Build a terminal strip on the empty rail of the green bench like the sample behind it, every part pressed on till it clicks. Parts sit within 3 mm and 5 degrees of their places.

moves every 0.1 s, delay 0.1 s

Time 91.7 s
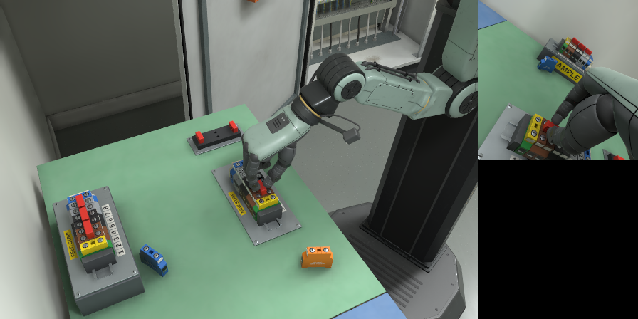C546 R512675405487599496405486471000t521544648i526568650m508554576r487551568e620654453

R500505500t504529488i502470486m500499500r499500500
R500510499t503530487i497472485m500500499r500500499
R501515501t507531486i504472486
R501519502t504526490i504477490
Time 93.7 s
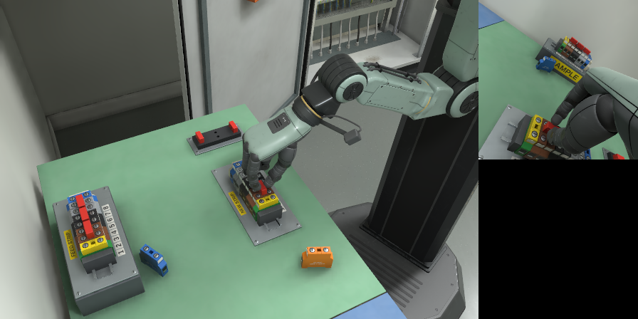C546 R512675405487599495405486471000t518542649i522568650m508553580r487550572e620654453

Rt500500499i500502500
Rt500498500i500503500
Rt501493500i499507500m500500502r500500502
Rt501493500i498508500m500499506r500499505
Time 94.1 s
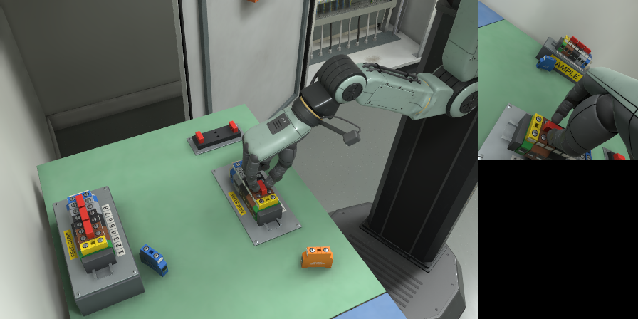C546 R512676405487599496405486471004t518539648i522572650m508553581r487550572e621654453

Rt501495500i499505500r500499506
Rt500499500m499500506r500499505
R500501500t501500500m499500503
Rm500500503r500500502
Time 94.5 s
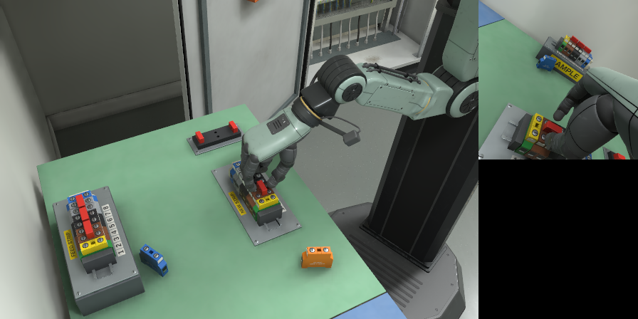C546 R512676405487599496405486471011t519535648i521577650m508552587r487549578e621654453

hold
R500500500500499500500
R500499500501495497500
R500499500502491495500
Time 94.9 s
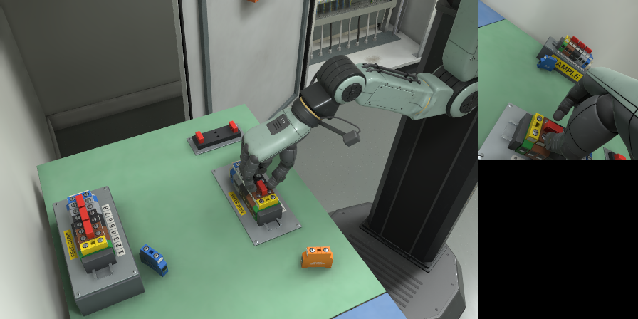C546 R513676405488599496406487469011t520535648i521577650m508552589r487549579e621654453

R500500500502493496500
hold
hold
hold
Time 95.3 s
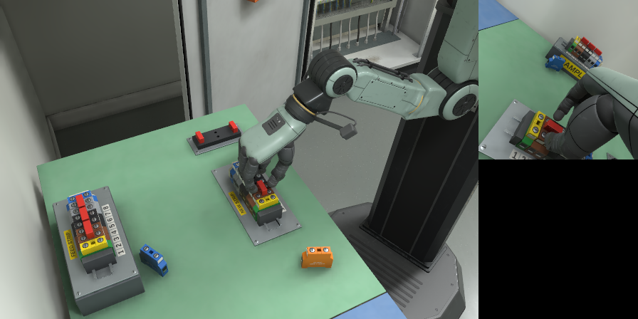C546 R513676405493600497408492462011t520535648i521577650m508552589r487549579e617654452

Rt500502500i500498500
Rt500504500i500497500
Ri500496500
Rt500503500i500496500
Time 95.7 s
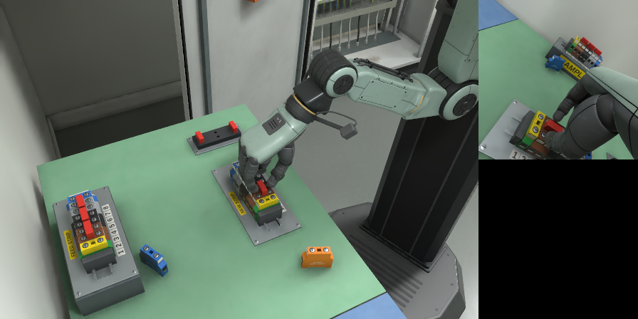C546 R513676405493600497408492462007t520537648i521575650m508552589r487549579e617654452

Rt499503500i500496500
Ri500496500
Rt500503500i501496500
Rt500503500i500496500
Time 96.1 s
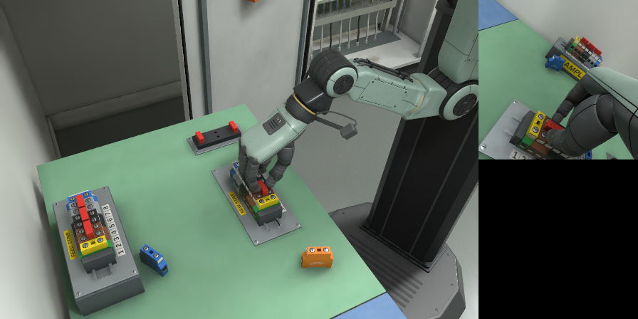C546 R513676405493600497408492462002t519541648i521571650m508552589r487549579e617654452

Rt500503500i500501500
Rt501505499i501494498
Rt502517494i503481493m500500497r500500497
Rt504529488i506469486m500499496
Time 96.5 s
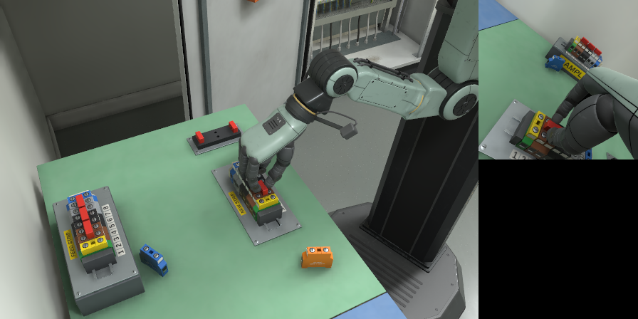C546 R513676405493600497408492462000t519543648i522570650m508552589r487549579e617654452

Rt504531486i506468484r500500496
Rt504532486i506467484m500500496r500500497
Rm500500496r500500497
Rm500500496r500500497
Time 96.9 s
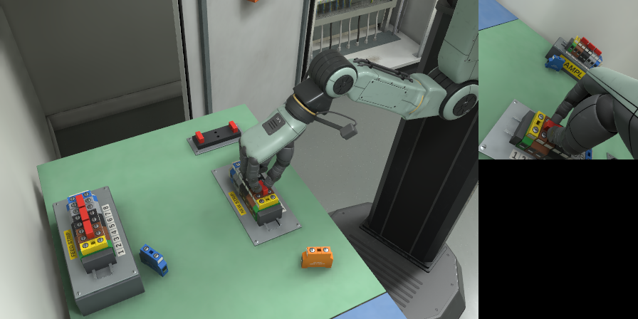C546 R513676405493600497408492462000t519544648i523568650m508552583r487549574e617654452

Rm500500496r500501497
R500504500500503500500
R500511500499508500500m500500496r500501497
R500516500499508500500
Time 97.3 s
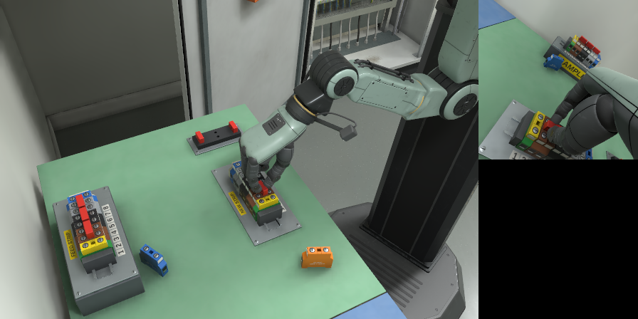C546 R512676405492600497407492466000t519544648i523568650m508552579r487550571e617654452

R500521500500504499500m500501498r500501497
R499523500
R499524500m500502499r500501498
R499519500
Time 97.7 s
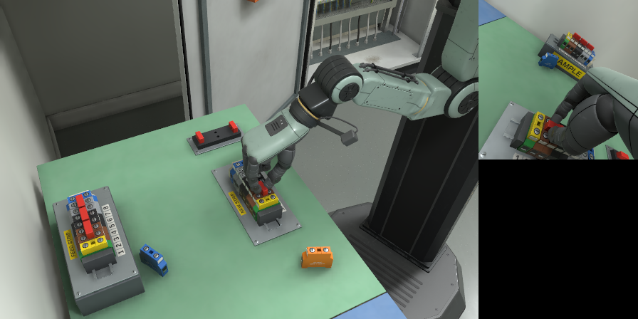C546 R513677405490599495405489471000t518544647i523568650m508553577r487551568e619654452

R499510500
R499503500501500498500
R500499500
R500497500
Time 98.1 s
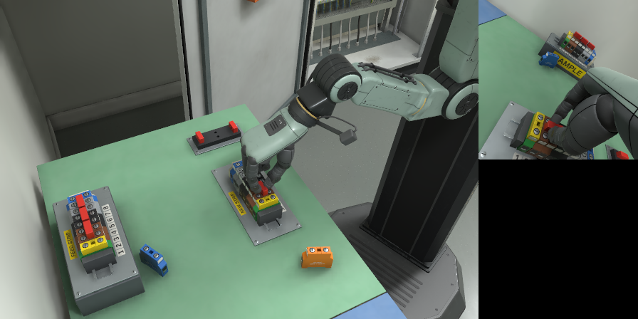C546 R513677405492600496405491471000t518544648i523568650m508554576r487551567e618654452

R500497500
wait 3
R500497500
R500495501
hold
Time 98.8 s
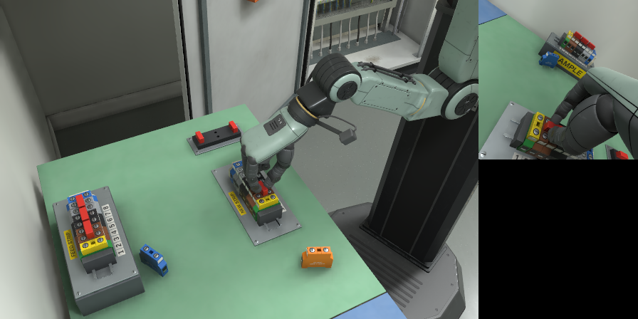C546 R513676405492600497405492471000t518544648i523568650m508554576r487551567e618654452

R500495500
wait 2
R500496500t503522492i503478491
R500497500t501505498i501495498
Rt500500499i499501500
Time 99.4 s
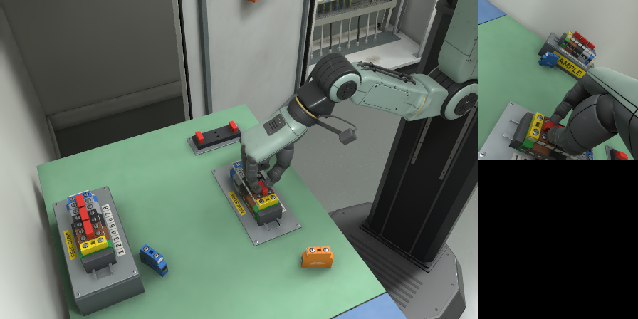C546 R512676406492600497405492471000t519542648i525567650m508554576r487551567e618654452

R501496500t499500500
R501496500t500501500i499501500
R501497500t500499500i500501500
R500493500t500496500i499505500m500499503r500499502
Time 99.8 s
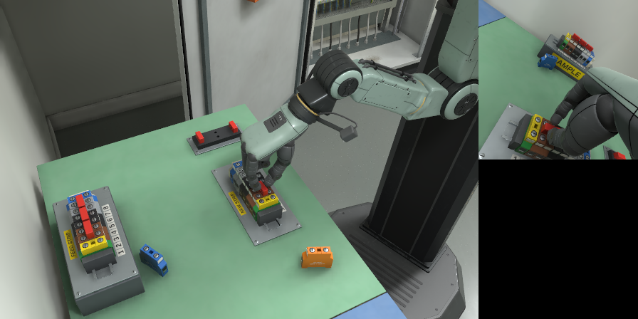C546 R512674405492600496405491471000t518542648i523569650m508554576r487551567e617654452

R499489502t501493500i498508500m500499507r500499506
R493491511m500500507r500498509
R486496521500499500500m500500505r500498508
R479501531500498500500m499501504r500499506
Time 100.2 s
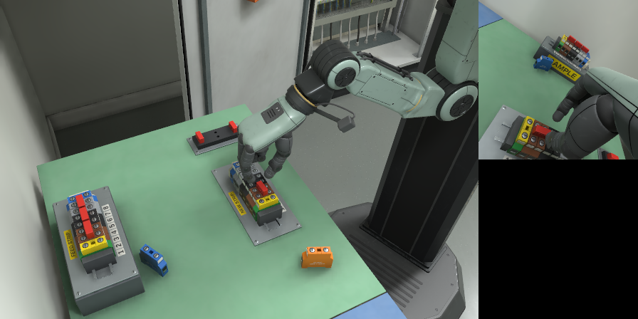C546 R510671409492600496405491471010t519536648i521576650m508553583r487549575e615654451

R474504538501498500500t500500501i499501500m500500503
R472506540501498500500m500500503r500500502
R471508540501498500500m500500502
R472509541501498500500m500500502
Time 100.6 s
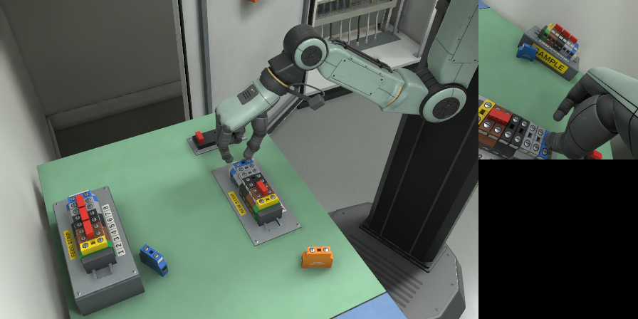C546 R499673425493600496406492467011t519535649i521578650m508553587r487548579e609654450

R472510541501498500500m500500502
R472510540
R472510539501498500500m500499501
R475509536
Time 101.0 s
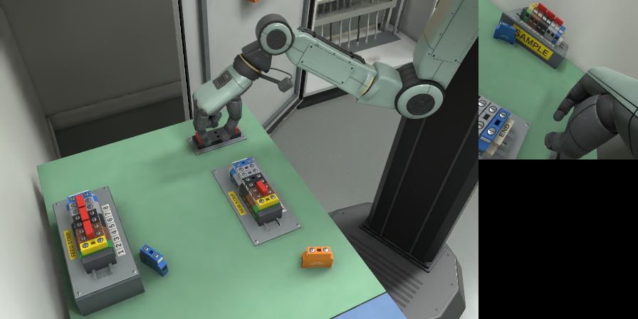C546 R485678446493600497407493464011t519535649i520578650m508553589r487548579e595653453

R479509531501499501500
R485508522500499501500
R491506513
R496503506
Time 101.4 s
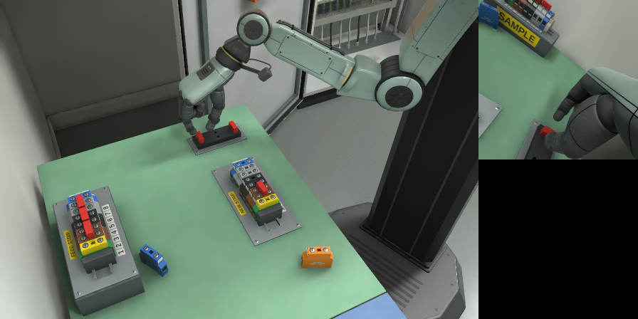C546 R478681456493600496408492462010t519535649i520578650m508552589r487548579e588651456

R500501501501500500500
hold
hold
hold
